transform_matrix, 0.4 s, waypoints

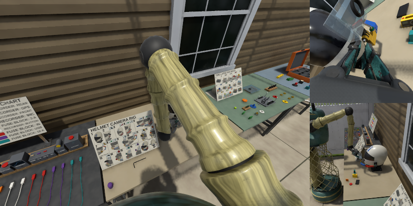R 705 -336 975, 68 -62 -38, -56 -13 -82, 14. Base. Head -15 40. Camera 132 -22 1684, 74 -20 -64, -26 -97 0
matrix: -0.461 -0.565 0.684 0.705 -0.772 -0.126 -0.624 -0.336 0.438 -0.815 -0.378 0.975; gripper: 0.014
base: 0.000 0.000 0.000
head: -0.258 0.699

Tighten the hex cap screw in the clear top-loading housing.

matrix: -0.146 -0.910 0.389 0.703 -0.713 -0.176 -0.678 -0.339 0.686 -0.376 -0.623 0.974
